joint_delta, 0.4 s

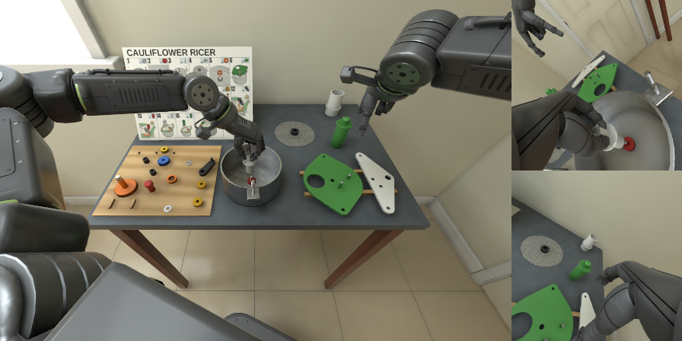R joints 120 22 -111 93 82 -67 74, 582 -36 223, 0 0 -100, 100 0 0, 81, tips 13 -11 103, 20 89 104, 5 90 105, -9 34 56, -18 32 50. L joints 112 65 -117 113 111 -46 -26, 475 200 118, 0 0 -100, -43 90 0, 9, tips 13 -27 104, 19 -48 105, 5 -50 105, -9 -36 47, -18 -35 43. Torso joints 684. Base. Head 23 49. Camera 127 32 501, 61 26 -75, 40 -92 0

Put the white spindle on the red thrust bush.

Rt500500500i500500500m500500500r500500500l500500500 L495496486501496521495491t498494498i500502499m500505498r500500500l501501501 B500500500
